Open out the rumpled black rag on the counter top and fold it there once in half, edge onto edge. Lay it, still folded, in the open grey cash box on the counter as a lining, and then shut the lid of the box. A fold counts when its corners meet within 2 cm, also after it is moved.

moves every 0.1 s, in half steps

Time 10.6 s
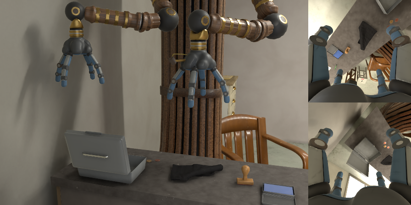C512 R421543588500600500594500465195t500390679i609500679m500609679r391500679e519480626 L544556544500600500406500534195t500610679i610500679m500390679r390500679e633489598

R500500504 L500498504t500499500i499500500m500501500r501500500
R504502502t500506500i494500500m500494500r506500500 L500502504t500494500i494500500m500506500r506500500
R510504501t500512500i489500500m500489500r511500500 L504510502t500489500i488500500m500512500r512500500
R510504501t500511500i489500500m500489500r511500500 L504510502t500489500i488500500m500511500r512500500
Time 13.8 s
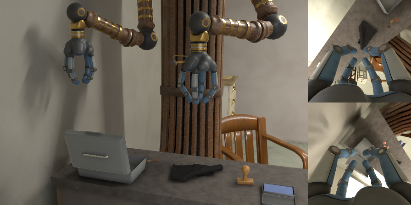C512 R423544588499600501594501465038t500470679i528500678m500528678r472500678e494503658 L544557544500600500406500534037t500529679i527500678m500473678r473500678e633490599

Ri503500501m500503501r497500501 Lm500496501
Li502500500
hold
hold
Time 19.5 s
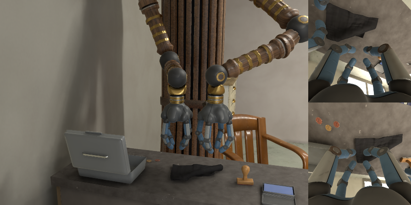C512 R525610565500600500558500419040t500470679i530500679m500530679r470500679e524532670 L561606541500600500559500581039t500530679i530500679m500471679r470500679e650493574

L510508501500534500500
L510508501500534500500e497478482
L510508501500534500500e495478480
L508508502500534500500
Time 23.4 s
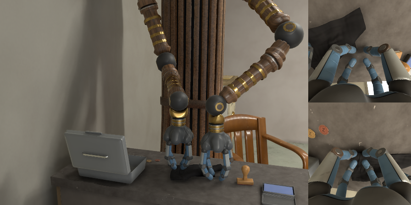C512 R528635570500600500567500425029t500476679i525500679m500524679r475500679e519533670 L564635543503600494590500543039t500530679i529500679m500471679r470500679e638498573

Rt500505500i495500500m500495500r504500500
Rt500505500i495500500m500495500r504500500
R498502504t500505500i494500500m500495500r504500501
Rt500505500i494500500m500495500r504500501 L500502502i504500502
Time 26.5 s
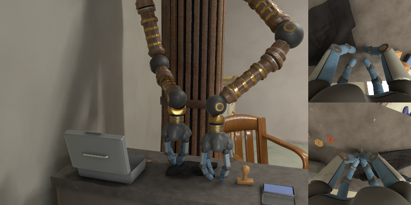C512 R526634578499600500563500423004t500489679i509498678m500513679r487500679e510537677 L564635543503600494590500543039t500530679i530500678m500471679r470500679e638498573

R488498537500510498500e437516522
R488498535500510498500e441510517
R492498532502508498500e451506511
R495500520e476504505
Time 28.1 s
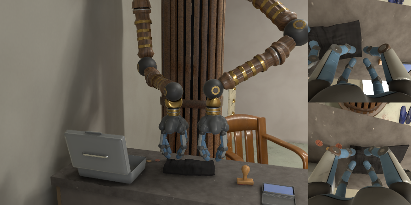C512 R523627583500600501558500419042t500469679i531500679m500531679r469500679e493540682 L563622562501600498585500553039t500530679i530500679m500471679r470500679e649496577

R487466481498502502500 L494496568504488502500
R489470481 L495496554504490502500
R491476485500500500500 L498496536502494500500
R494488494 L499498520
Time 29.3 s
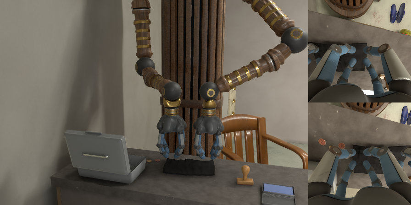C512 R521628584499600500560500420040t500470679i530500679m500530679r470500679e491540682 L561628578500600501580499561039t500530679i530500679m500471679r470500679e650504585

R499538516 L497538520
R499534510 L499534512
R500526508 L500526508
R500514506 L502514504
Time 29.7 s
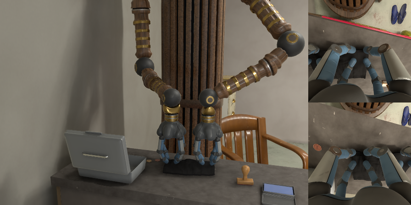C512 R521635586500600500560500420040t500470679i530500679m500530679r470500679e490541683 L561635580500600501580499561039t500530679i530500679m500471679r470500679e647508588

hold
hold
Rt500503500i497500500m500498500r502500500 Lt500497500i498500500m500502500r502500500
R500500502500500498500t500506500i495500500m500495500r505500500 L498500504500500502500t500495500i495500500m500505500r504500500
R502500502i495500500 L496502504500500504500t500495500
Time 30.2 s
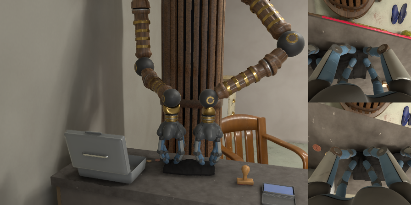C512 R521635586500600500560499420035t500473679i528500679m500528679r472500679e490541683 L561635581500600501580500561035t500527679i528500679m500472679r472500678e648508588

R502500502500500498500t500506500i494500500m500495500r505500500 L496502502t500495500i495500500m500505500r504500500
R504500502500500496500t500506500i494500500m500495500r505500500 L496502504500500502500t500495500i495500500m500505500r504500501
R502502502t500506500i494500500m500495500r505500500 L494502504500500504500t500495500i495500500m500505500r504500501
R502502502498500498500t500506500i494500500m500495500r505500500 Lt500495500i495500500m500505500r504500500
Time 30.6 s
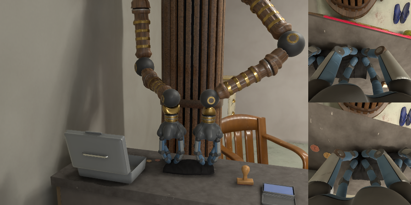C512 R522635586502600500560498420022t500481679i521500679m500522679r478500679e490540683 L560635580497600500580502561022t500520679i522500679m500478679r477500679e648508589

R502500502498500496500t500506499i494500499m500495500r505500500 L496504504502500502500t500495500i495500500m500505500r505500500
R502500502t500506500i493500499m500495500r505500500 L494504504502500504500t500495500i494500500m500505500r504500500
R502502502500500496500t500505499i493500499m500494499r505500500 L494502504t500495500i494500500m500505500r504499501
R504502502t500505500i494500500m500493499r505500500 L496502506500500502500t500495500i494500500m500506500r504499501
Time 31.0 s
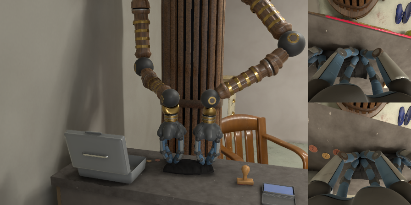C512 R523635586505600499560496420011t500487680i516500680m499518680r483501679e489541683 L559635580495600501579503561012t500514679i517500680m500483680r482501679e649508589

R502502502500500498500t500506499i493500499m501494499r505499500 L496504506500500504500t500494499i493500499m500506499r502499500
R502502502500500496500t500503499i492500498m501493499r501499499 L494504506t500494499i492500499m500508499r500499499
Rt500504498i495500497m501496498r503500498 L496506504502500502500t500498499i492500498m499508498
R502504502t500516491i478500487m501479488r521500489 Li496501498m499506498
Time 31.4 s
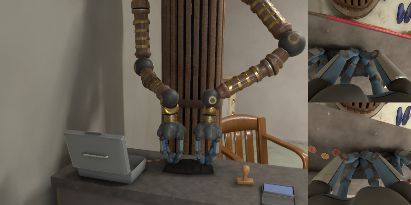C512 R523635586506600499560495420009t500487681i514500681m499516681r484500680e489541683 L558635581493600501579505561006t500512680i514500681m500486681r481501679e649508590

Rt500528482i462500472m501464474r536500475 Lt500485491i478500486m500520487r519499490
Rt500535474i452500459m501453461r546499462 Lt500473483i463500472m500536473r534499477
Lt500466475i452500459m500545460r543500466
hold
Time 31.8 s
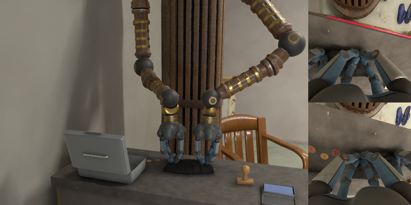C512 R524635586507600499560495420005t500490679i513500680m500514680r487501679e489541683 L558636581493600501579505561002t500510679i512499680m500488679r485499677e649508590

R500492504 L500492502500502500500
R500478506500502500500 L500478502500504500500
R501456510500506500500 L498458502500508500500
R503436514500510500500 L498438500500510500500
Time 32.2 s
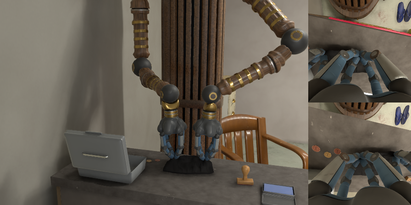C512 R524628587506600499557495418005t500490679i513500680m500514680r487501679e486541685 L558629581493600501582505557002t500510679i512499680m500488679r485499677e651505588

R501428514500512500500 L498426500500512498500
R503424514500512500500 L500422500500512498500
R501424514500512500500 L498422500500512500500
R503424512500512498500 L498424500500512500500
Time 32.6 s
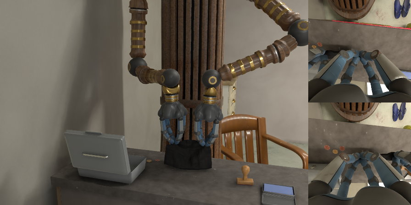C512 R525612590506600498549495413005t500490679i513500680m500514680r487501679e480541687 L558612580493600502587505549002t500510679i512499680m500488679r485500677e656496582

R500430508500512498500 L496430496500512500500
R498438502502510500500 L495440490502512500500
R493468488502508500500m501456462 L491470477
R490506471 L488508469
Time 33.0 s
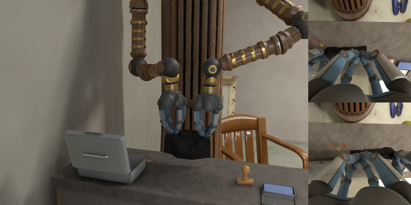C512 R524602588507600498543495410003t500491679i511498680m499514679r487501679e481541687 L557602576493600503590505544002t500510679i512499680m500488679r485500677e657489576

R486528465 L484528465500502500500
R486532465 L484532465
R486530465 L486530465
R486530465 L486530465e471508488
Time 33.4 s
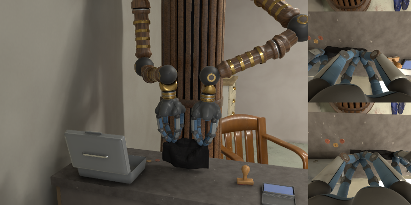C512 R521609579507600498543496410003t500491679i511498680m499514679r487501679e489540683 L554610568494600503590504543002t500510679i512499680m500488679r485500677e651492574

R486528465 L486530465e471508488
R486528465 L484528465e471510490
R484528465e548492471 L486526463e471510490
R486528463 L486526463
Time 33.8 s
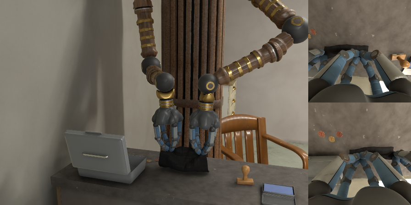C512 R518616571507600499543496410003t500491679i511498680m499514679r487501679e499539676 L551617559494600503590504543002t500510679i512499680m500488679r485500677e645493572

R488526463 L486526463
R484522461 L484524463
R486518467 L486520467
R488514473 L488514471
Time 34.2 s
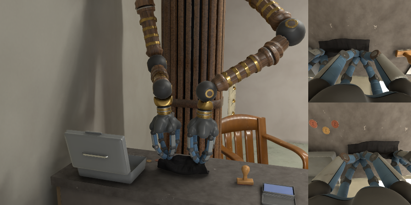C512 R515622562507600499543496410003t500491679i511498680m499514679r487501679e507536668 L548622551494600503590504543002t500510679i512499680m500488679r485500677e638496570

R491508485 L493508486
L496502498498500500500
R500498504
hold
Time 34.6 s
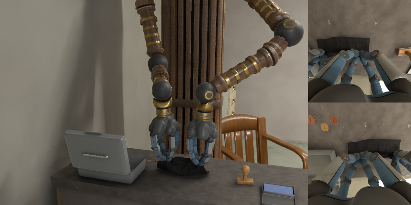C512 R515622561507600498543495410003t500491679i511498680m499514679r487501679e508535666 L547623549494600503590505543002t500510679i512499680m500488679r485500677e637496570

hold
R498508506 L500506508500498500500
R497518510500498500500 L499516512500496500500
R497522512498496500500 L501520518498496500500
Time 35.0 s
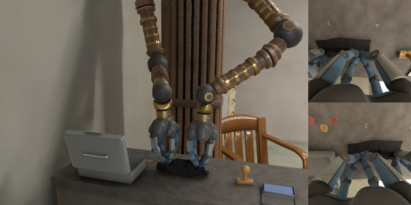C512 R515625562507600498544495410003t500491679i511498680m499514679r487501679e508536666 L547625551493600503589505545002t500510679i512499680m500488679r485500677e636498571

R499522514498496500500 L501520520498496500500
R499524516500496500500 L501522520500496500500
R499524516500496500500 L501522520500496500500
R499520514500496500500 L501520516498496500500e494510506
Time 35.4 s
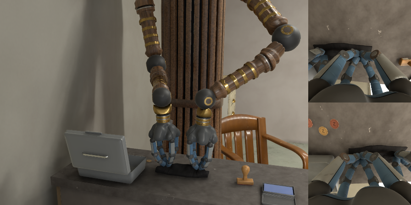C512 R514631565506600498547495412003t500491679i511498680m499514679r487501679e506536668 L548631555493600502588505547002t500510679i512499680m500488679r485500677e636501574

R499518512498496500500 L501516514498496500500
L499508510
R498502504500500500500
hold
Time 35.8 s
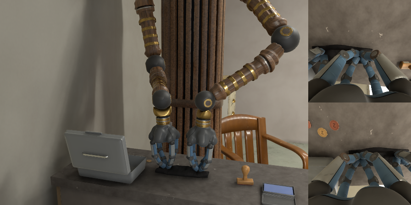C512 R514633565506600498548495412003t500491679i511499680m499514679r487501679e505537669 L548632556493600501587505549002t500510679i512499680m500488679r485500677e636502575

hold
Rt500531476i455501461r543499464 Li455501460m500544462
R500496504t500519484i469501474m501469475r530499476 L500498502t500481485i468501474m500531475r529500479
Rt500493498i499502493m501497492r502499493 Lt500505496i498501492m500502492r502500494
Rt500478502i522502500m501518499r481499500 Lt500519499i520501498m500480499r483500501
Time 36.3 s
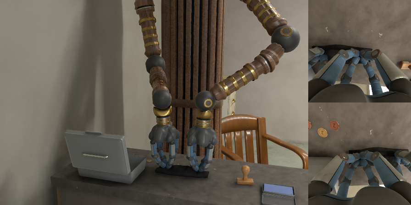C512 R514632565506600498548495412006t500489677i513498678m500515678r485500677e505537669 L548632556493600501587505549004t500511677i513500678m500488678r485500676e636502575

Rt500473503i524502501m501522501r478500502 Lt500525501i524500500m500475501r479500502
Rt500480501i525502502m500523503r479500503 Lt500521503i524500503m500476504r479500504
Rt500493499i510500501m500510502r491500502 Lt500509501i510500502m500490502r491500502
R498498502t500500499i501500500m500501500r498500500 Lt500501501i502500501r498500501
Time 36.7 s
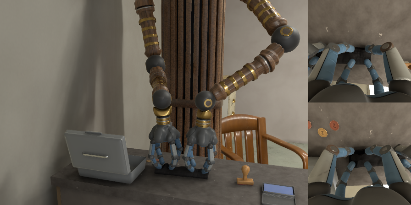C512 R514632565506600498548495412054t500464679i537500678m500537679r464500679e505537669 L548632556493600501587505549053t500536679i536500678m500464679r464500679e636502575

R498490500m500498500r501500500 L500490500500500498500m500501500r501500500
R496480500502500502500t500501500i498500500m500498500 L500478498
R490466491502500504500 L499466488500500496500i499500500r501500500
R487456481502500506500 L497456478500500494500
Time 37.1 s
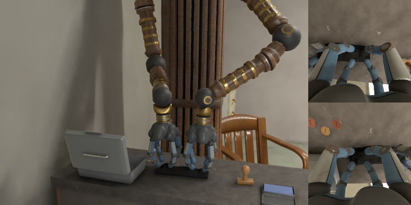C512 R513628564505600498548496412051t500465679i535500679m500535679r465500679e506536668 L548628554495600501587504548051t500535679i535500679m500465679r465500679e636500573

R484454473502500506500 L496454468498500494500
R480458469502500506500e532482460 L496458466498500494500
R484468473 L496468470498500494500
R491478483502500504500 L495478480
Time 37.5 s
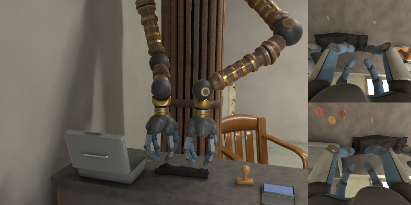C512 R510619558501600500548499413050t500465679i535500679m500535679r465500679e510534662 L548619547499600501587500549051t500535679i535500679m500465679r465500679e635495568

R494488494 L496488494
L498494500
hold
L500498502
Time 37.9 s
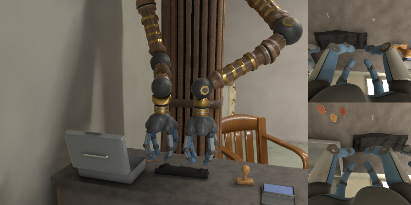C512 R509618556500600500548501412050t500465679i535500679m500535679r465500679e511533660 L548618545500600500587500548051t500535679i535500679m500465679r465500679e635495568

hold
R498500502
hold
L500500502
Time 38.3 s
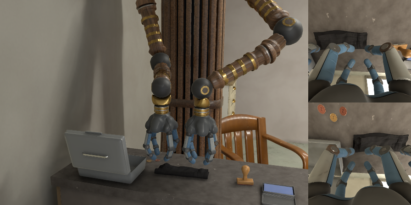C512 R509618556500600500548501412050t500465679i535500679m500535679r465500679e511533660 L548618545500600500587500548051t500535679i535500679m500465679r465500679e635495568

hold
hold
R503510514492502496500
R506520528484504491500
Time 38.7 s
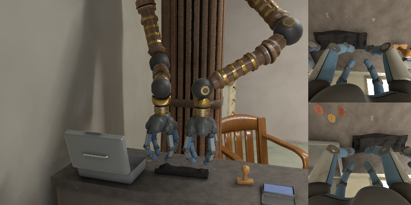C512 R510620558502600497547496412050t500465679i535500679m500535679r465500679e510534662 L548619545500600500587500548051t500535679i535500679m500465679r465500679e635495568

R508528541479506489500
R509530545477506489500
R508532539481504489500
R507532524487504489500
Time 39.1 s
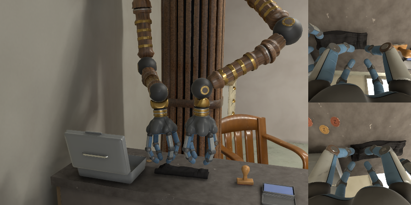C512 R512627565508598482543480412050t500465679i535500679m500535679r465500679e494540679 L548618546500600500587500548051t500535679i535500679m500465679r465500679e635495568

R506532508492502494500
R506528496
R507516490
R507502486
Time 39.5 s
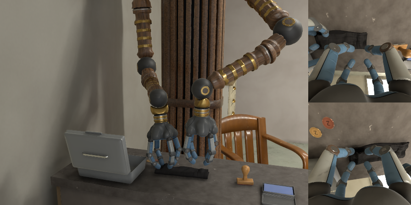C512 R514632564510597480542478412050t500465679i535500679m500535679r465500679e493540680 L548619545500600500587500548051t500535679i535500679m500465679r465500679e635495568

R505488486
R503482490
R500478492502500500500
R496474492506498502500
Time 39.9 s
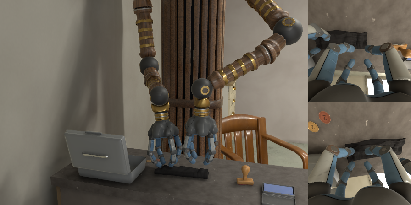C512 R514628561510598481543479412050t500465679i535500679m500535679r465500679e496539677 L548618545500600500587500548051t500535679i535500679m500465679r465500679e635495568

R488474491514496509500
R481474489521494513500
R479476489523494513500
R483480491519494511500e554474437
